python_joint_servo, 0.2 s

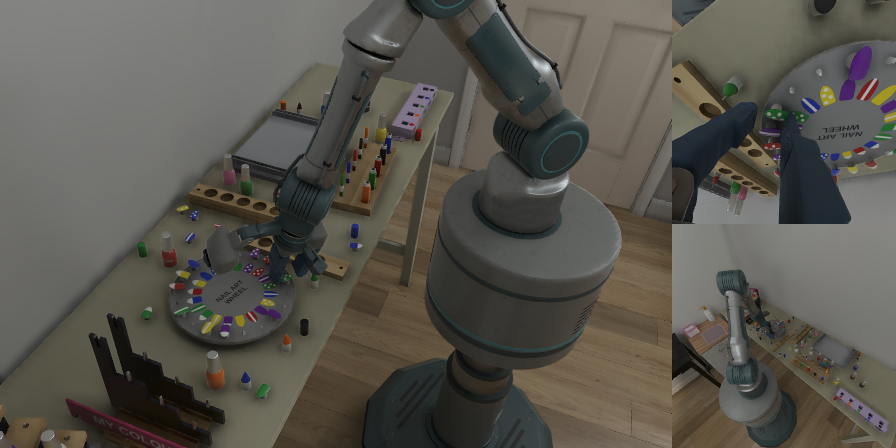R joints -61 36 123 -52 23 134, 322 375 850, 32 -6 -95, 39 92 8, 34. Torso joints 189. Base. Camera -248 969 1672, 46 -61 -64, -78 -63 5
arm.servo_j([-1.070, 0.624, 2.151, -0.907, 0.399, 2.339])
arm.gripper.move(0.034)
torso.move(0.189)
base.move(0.000, 0.000, 0.000)

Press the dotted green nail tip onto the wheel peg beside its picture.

arm.servo_j([-1.069, 0.623, 2.152, -0.906, 0.399, 2.337])
